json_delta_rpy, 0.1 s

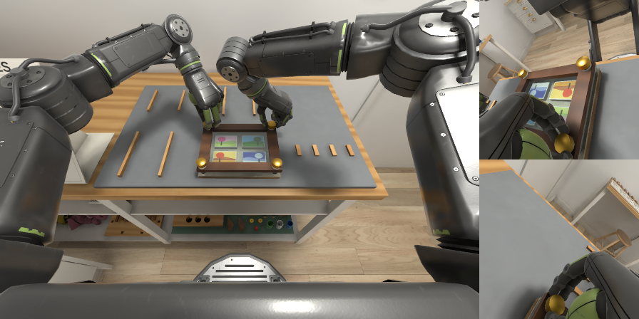R 505 -96 71, 0 -1 -100, 12 -99 1, 18, tips 14 29 124, 23 61 125, 7 63 124, -11 43 56, -22 42 51. L 507 97 73, 0 -1 -100, 76 64 -1, 17, tips 13 -31 124, 24 -64 125, 5 -64 125, -11 -43 56, -22 -42 50. Base. Head 0 54. Camera 98 2 450, 58 0 -81, 0 -100 0

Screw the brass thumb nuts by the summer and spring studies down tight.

{"right": {"position": {"x": 0.2, "y": -0.8, "z": -0.1}, "rotation": {"roll": 0.0, "pitch": -0.1, "yaw": -4.1}, "grip": 0.16, "thumb": {"thumb_x": -0.3, "thumb_y": -7.2, "thumb_z": 1.1}, "index": {"index_x": 0.1, "index_y": 2.7, "index_z": -0.1}, "middle": {"middle_x": -0.2, "middle_y": 2.9, "middle_z": 0.0}}, "left": {"rotation": {"roll": -0.1, "pitch": 0.1, "yaw": -4.5}, "grip": 0.05, "thumb": {"thumb_x": -0.2, "thumb_y": 5.2, "thumb_z": 1.0}, "index": {"index_x": 0.1, "index_y": -3.8, "index_z": 0.9}, "middle": {"middle_x": 0.0, "middle_y": -4.0, "middle_z": 1.0}}}
